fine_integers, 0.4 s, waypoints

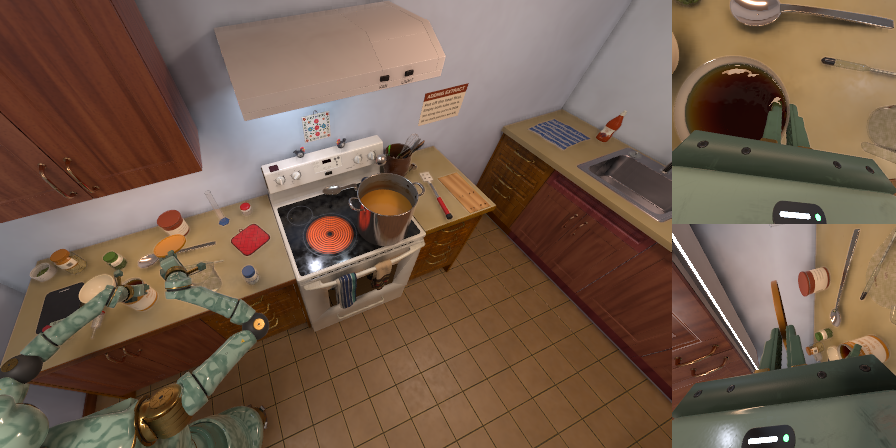R 581 -277 359, 94 19 -26, -26 -5 -96, 9. L 666 -35 107, 55 -12 -83, -25 -97 -3, 8. Base. Camera -188 -676 1234, 58 -22 -79, -39 -92 -3
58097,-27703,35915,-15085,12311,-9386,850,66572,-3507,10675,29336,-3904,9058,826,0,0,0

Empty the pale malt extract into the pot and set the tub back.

57931,-27737,36021,-15095,12277,-9371,0,65973,-3218,13157,29478,-4027,9224,0,-1,24,3
